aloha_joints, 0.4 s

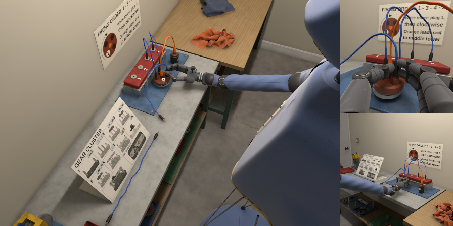R joints 19 35 -42 69 8 32 130, 918 -272 885, 82 57 10, 57 -82 3, 6, tips 0 -16 176, 15 11 177, -15 14 178. Torso joints 923. Base. Camera 2 592 2148, 43 -41 -80, -69 -72 -1
[0.325, 0.613, -0.731, 1.197, 0.144, 0.558, 2.273, 0.04, 0.000, -0.016, 0.176, 0.015, 0.011, 0.177, -0.015, 0.014, 0.178, 0.923, 0.000, 0.000, 0.000]

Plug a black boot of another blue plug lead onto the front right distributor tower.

[0.328, 0.599, -0.734, 1.167, 0.140, 0.573, 2.269, 0.00, 0.000, 0.008, 0.164, 0.015, -0.007, 0.169, -0.015, -0.005, 0.169, 0.922, 0.000, 0.000, 0.000]
